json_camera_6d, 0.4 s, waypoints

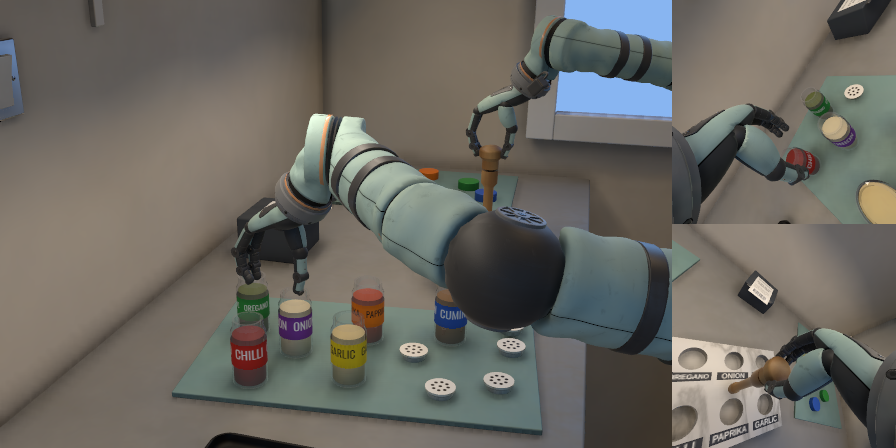R 254 -120 1288, 2 94 34, -81 -19 55, 30, tips 12 18 104, 20 61 105, 5 61 105. L -74 67 955, 1 94 35, 84 18 -51, 55, tips 12 -5 104, 20 -73 106, 5 -73 105. Base. Camera 530, -1 -94 -35
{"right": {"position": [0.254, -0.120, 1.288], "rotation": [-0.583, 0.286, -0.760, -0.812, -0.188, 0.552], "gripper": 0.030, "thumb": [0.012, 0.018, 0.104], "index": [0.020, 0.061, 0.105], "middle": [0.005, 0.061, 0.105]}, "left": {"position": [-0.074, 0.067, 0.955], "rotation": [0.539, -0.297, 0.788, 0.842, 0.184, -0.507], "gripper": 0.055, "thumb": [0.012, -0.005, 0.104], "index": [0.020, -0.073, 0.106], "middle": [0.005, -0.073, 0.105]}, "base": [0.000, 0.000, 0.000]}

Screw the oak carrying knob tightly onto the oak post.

{"right": {"position": [0.254, -0.120, 1.288], "rotation": [-0.999, 0.021, -0.033, -0.038, -0.344, 0.938], "gripper": 0.015, "thumb": [0.014, 0.033, 0.101], "index": [0.019, 0.052, 0.103], "middle": [0.005, 0.051, 0.102]}, "left": {"position": [-0.074, 0.067, 0.955], "rotation": [0.539, -0.297, 0.788, 0.842, 0.183, -0.507], "gripper": 0.055, "thumb": [0.012, -0.005, 0.104], "index": [0.020, -0.073, 0.105], "middle": [0.005, -0.074, 0.105]}, "base": [0.000, 0.000, 0.000]}
